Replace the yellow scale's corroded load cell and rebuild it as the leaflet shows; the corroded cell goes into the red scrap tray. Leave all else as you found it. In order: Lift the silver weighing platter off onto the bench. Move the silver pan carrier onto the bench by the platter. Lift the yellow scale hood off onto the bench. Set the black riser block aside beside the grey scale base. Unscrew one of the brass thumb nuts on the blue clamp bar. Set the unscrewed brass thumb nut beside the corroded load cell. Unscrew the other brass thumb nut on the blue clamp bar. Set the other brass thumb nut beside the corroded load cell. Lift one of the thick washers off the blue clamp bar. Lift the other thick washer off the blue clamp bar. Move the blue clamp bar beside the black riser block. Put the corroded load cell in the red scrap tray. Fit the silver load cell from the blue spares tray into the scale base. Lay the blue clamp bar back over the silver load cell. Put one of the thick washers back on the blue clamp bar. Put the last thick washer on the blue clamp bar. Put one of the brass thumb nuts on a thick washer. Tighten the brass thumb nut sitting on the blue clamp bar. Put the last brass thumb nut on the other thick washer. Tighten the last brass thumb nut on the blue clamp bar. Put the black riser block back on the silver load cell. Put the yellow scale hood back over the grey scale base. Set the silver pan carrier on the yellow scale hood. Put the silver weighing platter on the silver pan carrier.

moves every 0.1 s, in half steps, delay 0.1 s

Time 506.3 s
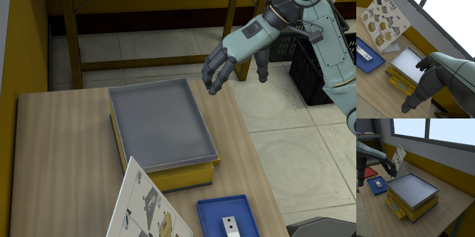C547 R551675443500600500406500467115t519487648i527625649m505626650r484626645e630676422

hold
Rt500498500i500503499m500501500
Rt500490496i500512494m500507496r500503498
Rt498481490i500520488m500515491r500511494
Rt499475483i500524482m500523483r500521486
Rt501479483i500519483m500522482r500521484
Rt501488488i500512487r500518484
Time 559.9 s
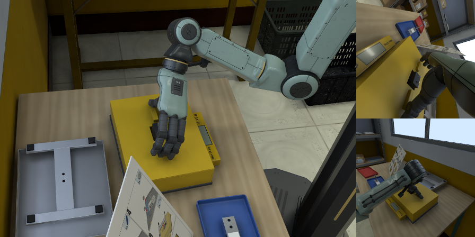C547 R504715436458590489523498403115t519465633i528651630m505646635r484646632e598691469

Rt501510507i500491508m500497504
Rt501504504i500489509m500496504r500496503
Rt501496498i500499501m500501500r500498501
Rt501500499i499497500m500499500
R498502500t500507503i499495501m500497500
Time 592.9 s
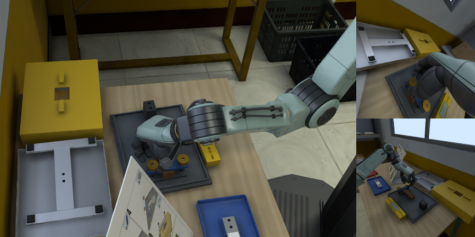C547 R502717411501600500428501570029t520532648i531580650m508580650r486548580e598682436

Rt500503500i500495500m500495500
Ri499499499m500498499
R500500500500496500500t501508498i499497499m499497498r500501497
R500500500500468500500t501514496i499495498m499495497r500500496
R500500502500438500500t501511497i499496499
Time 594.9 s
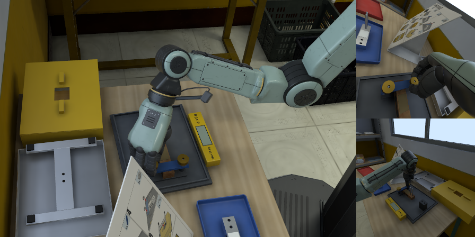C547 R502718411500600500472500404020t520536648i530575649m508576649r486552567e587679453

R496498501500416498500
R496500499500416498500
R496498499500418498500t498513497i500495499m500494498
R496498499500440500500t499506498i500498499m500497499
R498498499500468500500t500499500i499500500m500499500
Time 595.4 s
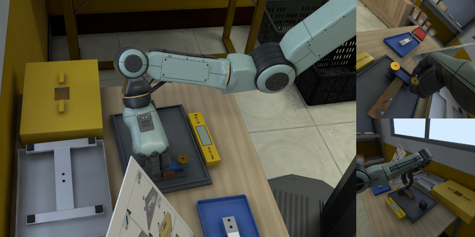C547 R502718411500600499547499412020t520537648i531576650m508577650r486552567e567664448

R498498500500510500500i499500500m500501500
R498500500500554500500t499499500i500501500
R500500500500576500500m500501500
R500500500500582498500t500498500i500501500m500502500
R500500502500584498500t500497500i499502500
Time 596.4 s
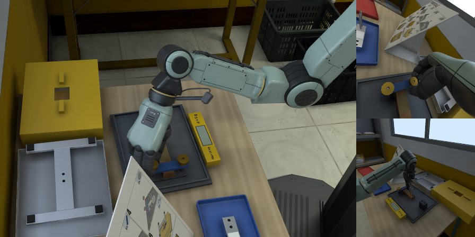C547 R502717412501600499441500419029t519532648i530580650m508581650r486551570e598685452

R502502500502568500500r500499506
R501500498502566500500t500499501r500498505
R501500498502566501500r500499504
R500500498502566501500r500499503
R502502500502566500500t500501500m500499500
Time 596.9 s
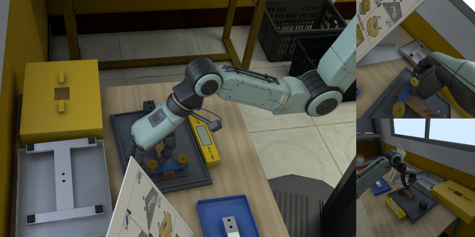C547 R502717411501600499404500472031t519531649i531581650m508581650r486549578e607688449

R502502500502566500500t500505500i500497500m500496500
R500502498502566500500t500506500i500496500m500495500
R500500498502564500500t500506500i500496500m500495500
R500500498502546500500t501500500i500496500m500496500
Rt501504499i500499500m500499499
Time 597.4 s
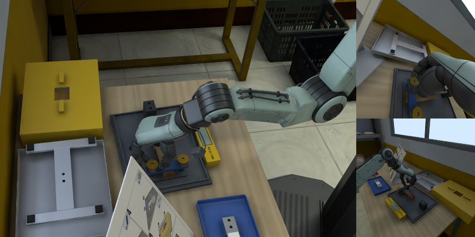C547 R502718411500600498405500532024t518534649i531577650m508577650r486548580e605686443

R500500500502478500500t502511497i499497499m500496498r500500497
R500500500502446500500t502518495i499495498m500493497r500500496
R500500502500434500500t501519495i499493498m500492497
R499500502500432500500t500518495r500500496
R498500500500434500500m500491497
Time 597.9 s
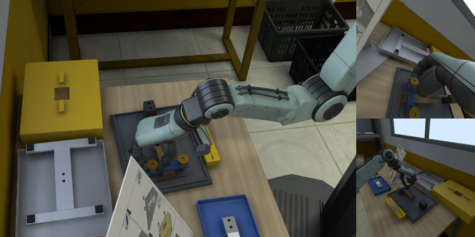C547 R502718411501600500400501497020t520537649i531576649m508576650r486548576e608688448

R498500500498434500500r500500497
R499500502498434500500r500501497
R498500500498434500500
R498500500500432500500r500501497
R498500500500428500500
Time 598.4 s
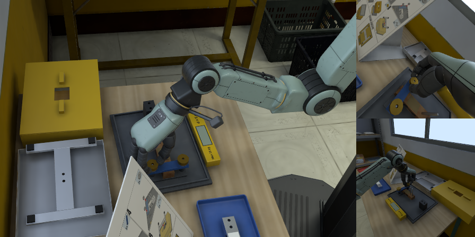C547 R502718411500600500421500438020t520537649i531576649m508576650r486549571e602686452

R498500500498428500500t499517495r500501497
R498500500498424499500
R498500500500420498500
R498500500500418500500r500502499
R498500500500416500500
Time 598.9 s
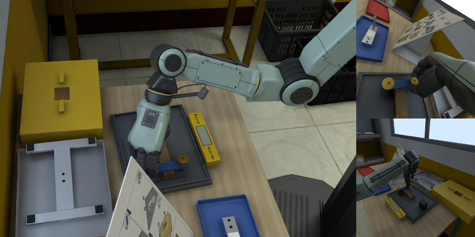C547 R502718411500600500482500402020t519537649i531576649m508576650r486550568e584678453

R498500499500414498500
R498500499500416498500
R498500500500430498500t500510497i499497499m500495498
R498498499501456498500t500501500i500499500m500499500
R500498498502496500500t500499500i500501500m500501500
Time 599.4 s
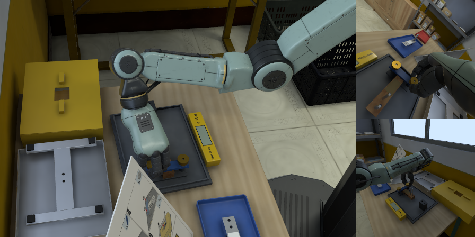C547 R502718411500600499551499414021t520537649i531576650m508577650r486552567e565663448

R500500500500542500500t499499500
R500500502500570500500i500501500m500501500
R502500501500580500500t500499500m500501500
R500500502500584500500t500496500i500503500m500504500
R502502500500584500500t500495500i499504500
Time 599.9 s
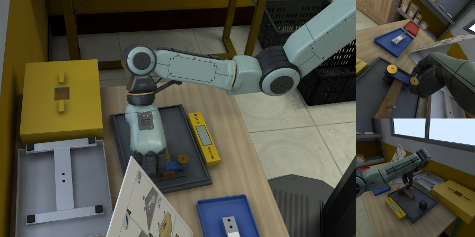C547 R502717411500600500503500400025t519534649i531578650m508578650r486552567e582676452

R502500500500582500500t500497500
R502500500500578500500i500501500r500498505
R502500500500574500500r500499506
R502502500500570500500r500499506
R502502500500568502500r500499506
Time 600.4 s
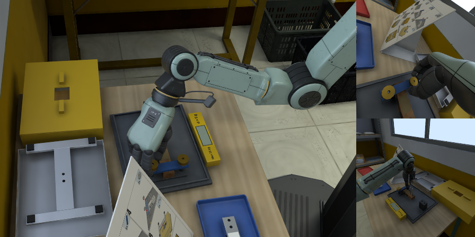C547 R502717411501600499434500425032t519530649i531582650m508582650r486551572e600685452

R501502498502566501500r500499505
R501500498502566500500r500498505
R500500498502566500500
R502502500502566500500
R502502500502566500500t500504500i500497500m500496500
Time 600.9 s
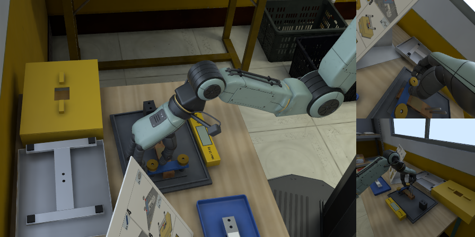C547 R502717411501600499402501480032t519530649i531582650m508582650r486548579e608688449

R501500498502566500500t500506500i500495500m500494500
R500500498502566500500i500495500
R500500498502552500500t500500499i500495500m500495500
R500500498502530500500t501505499i499499500m500498499
R500500500502512500500t502512497i499496499m499495498r500501497
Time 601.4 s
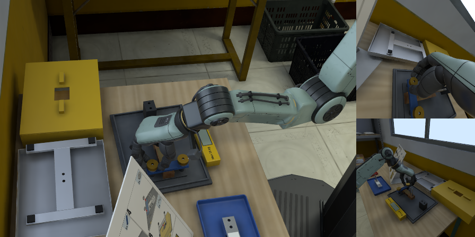C547 R502717411500600498406501535023t519534649i531576650m508576651r486548579e605686443

Rt502517496i499495498m499493497r500500496
R500500500502500500500t502515496
Ri499494498m500494497r500500497
Rt501514496r500500497
R498500500500478500500t501516495i498493498m500494497r500500497
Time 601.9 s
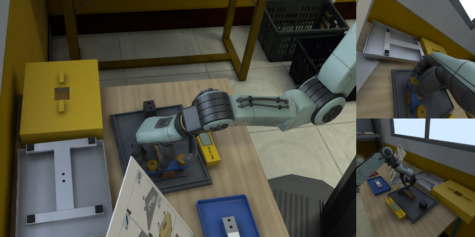C547 R502718411500600500408501538020t519537648i531576650m508575649r486549575e605686442

R498500500500450500500r500501497
R499500502498436500500i499493498r500501497
R499500502498432500500r500501497
R498500500500432502500
R498500500499434502500t501515496r500501498
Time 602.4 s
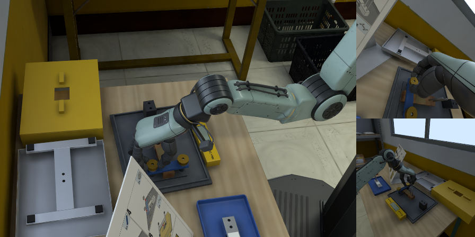C547 R502718411501600500401501489019t519537648i531576650m508575649r486550570e608688449

R498500500498434500500
R498500500498432500500
R498500500498432500500r500501499
R498500500498430500500
R498500500500428500500
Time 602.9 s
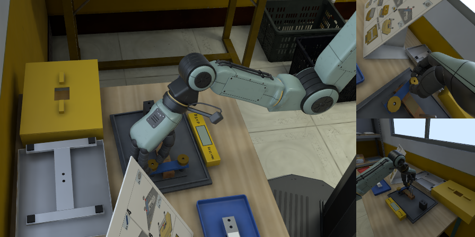C547 R502718411500600500427500431019t519537648i531576650m508575649r486551568e600685452

R498500500500426500500
R498500500498422499500
R498500500498418499500
R498500500500416500500
R498500500500416500500
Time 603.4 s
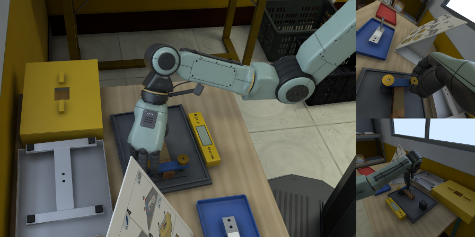C547 R502718411500600500493500400019t520537648i531576650m508575649r486551568e580675452

R498500499500414498500
R498500499500422498500t500510497i499494498m500496498
R500500500500448498500t500503499i500498499m500499499
R500498500500482500500t500499500i500501500m500501500
R500500500500528500500
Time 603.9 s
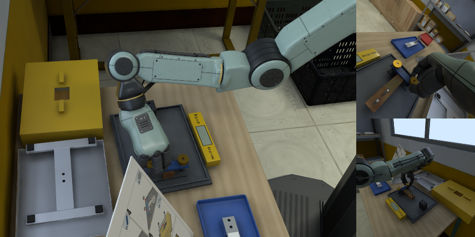C547 R502718411500600500553499416021t520537648i532577650m508576649r486551568e566663448

R500500502500566500500t500499500m500501500
R502500501500580500500t500499500i499500500
R502500500500584500500t500497500i500503500m500503500
R502502500500584500500t500497500i500503500m500503500
R502502500500582500500t500497500i500502500
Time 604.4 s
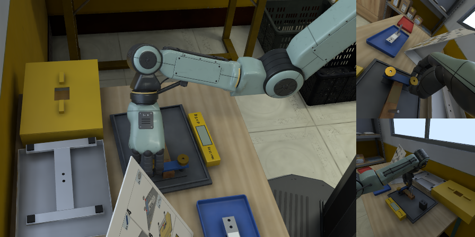C547 R502717411501600500491500400027t520533648i531580650m508578649r486551568e585678453

R502500500498578500500r500499503
R502500501499574502500m500501500r500497507
R502500500500572502500m500501500r500497508
R502500500502570500500r500498507
R502502500502568500500r500500505
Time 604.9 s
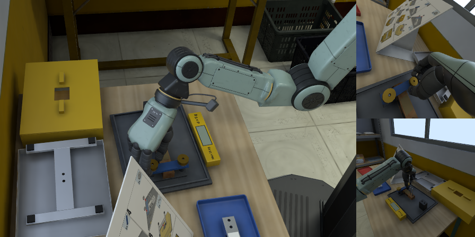C547 R502717411501600499427500432031t520531648i531581650m508581649r486548575e602686452

R501502498500566502500m501501500
R501500498500566502500r500500502
R502500500502566500500
R502502500502566500500t500501500i500498500m500499500r500500501
R500502498502566500500t500504500i500495500m500496500
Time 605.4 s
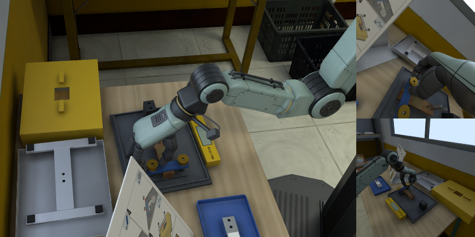C547 R502717411501600499401501489031t520531648i531581650m509582649r487548579e608688448

R500500498502566500500
R500500498502558500500i500495500m500496500
R500500498502536500500t500498500i500496500m500496500
R500500500502502500500t500499500i499499500m500499500
R500500502502464500500t501506499i499498499m500499499r500500499
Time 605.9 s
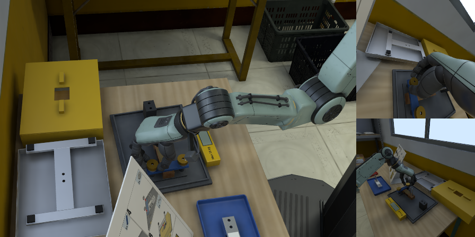C547 R502717411500600499407501536024t519533648i531575650m508577650r486548580e605686443

R502500501500440500500t501512497i499495498m499497498r500500496
R502500501500432500500t501517495i499492497m499494497
R500500502500432500500t500515496i499491498m499493498r500500496
R498500500498434500500i498491497m500493498r500500497
R498500500498434500500r500500497
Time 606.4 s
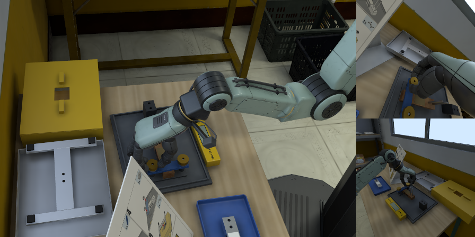C547 R502718411501600500402501480020t520536648i531575650m507576649r486548575e607688449

R499500502498434500500t500515496r500501497
R499500502498432500500r500501497
R499500502498430500500
R499500502500430500500r500501497
R499500502500426500500
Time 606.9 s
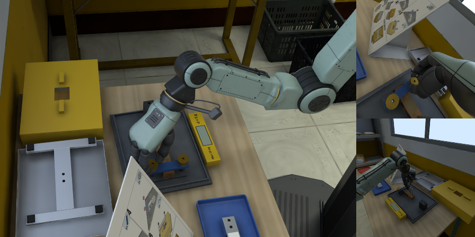C547 R502718411500600500434500425020t520536648i530575649m508575649r486550571e598684452

R498500500498422500500
R498500500498420499500i499491498r500501498
R496500501500418498500
R496500501500416500500
R498500500500414500500
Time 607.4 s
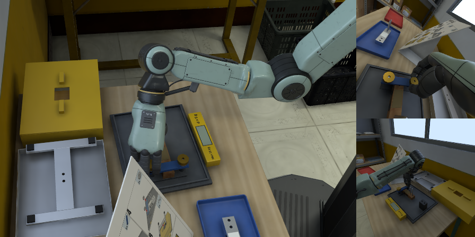C547 R502718411500600500504500400019t520537648i531575650m508575649r486551567e577673452

R498500500500416500500t499512497i499492498m500494498
R498500500500440498500t500505499i499497499m500498499
R498498500500470498500t500499500i500501500m500500499
R498500500500514500500m500501500
R500500500502556500500t500499500i500501500
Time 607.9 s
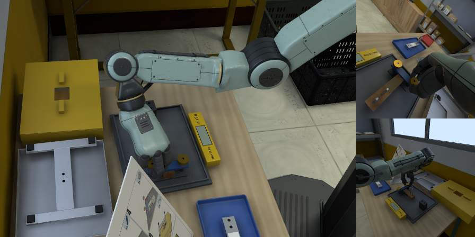C547 R502717411500600499552499415022t521535648i531577650m508577649r486551567e567664449

R500500502500578500500t500499500m500501500
R500500502500584500500t500498500i499501500m500502500
R500500500500584500500t500496500i499502499m500503500
R502500500500582500500t500497500
R502500500500580500500t500499500
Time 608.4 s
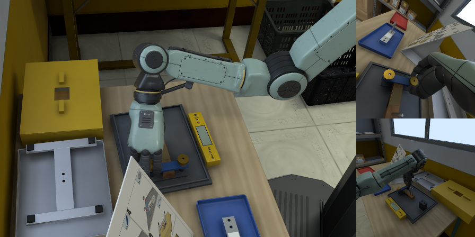C547 R502717411501600500480500402028t520532648i531579650m508579649r486551567e587680453

R502500500500576502500i500501500r500499502
R502502500500572502500i500502500m500501500r500498505
R502502500500570502500t500499500r500499506
R502500500500568502500r500499507
R501500498500566500500m500501501r500499507
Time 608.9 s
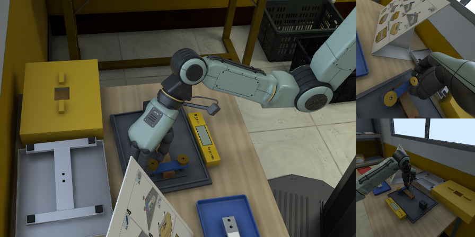C547 R502717412501600499421500439030t520532648i531582650m508581649r486550573e604687451

R501502498502566500500
R501502498502566500500r500500503
R501500498502566501500m500499500r500500502
R500500500502566501500t500503501i500497501m500495500
R500500500502566500500m500495500
